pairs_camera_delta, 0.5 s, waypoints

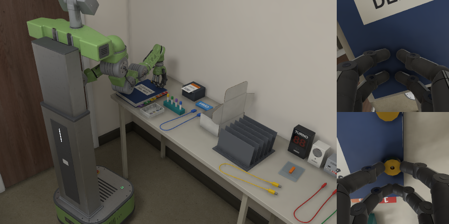R -55 -188 2364, 4 87 48, 77 -34 54, 18, tips 18 -17 146, 18 16 146, -18 4 145, -18 -5 145. L -280 -157 2312, 10 80 59, 39 52 -77, 8, tips 18 12 147, 18 -12 147, -18 -12 146, -18 11 146. Base. Camera 1198, 2 -83 -55

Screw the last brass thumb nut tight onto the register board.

R: position x=-8 y=+2 z=-3 rotation rx=-0.9 ry=+25.5 rz=+16.6 grip=-15 thumb thumb_x=+1 thumb_y=+25 thumb_z=-13 index index_x=-2 index_y=-36 index_z=-20 middle middle_x=+0 middle_y=-35 middle_z=-26 ring ring_x=+0 ring_y=+35 ring_z=-25 | L: position x=-2 y=+13 z=+8 rotation rx=+0.0 ry=+0.2 rz=-0.2 grip=+1 thumb thumb_x=+0 thumb_y=+0 thumb_z=+0 index index_x=+0 index_y=+0 index_z=+0 middle middle_x=+0 middle_y=-5 middle_z=+2 ring ring_x=+0 ring_y=+6 ring_z=+4 | base forward=+0 left=+0 turn_left=+0.0
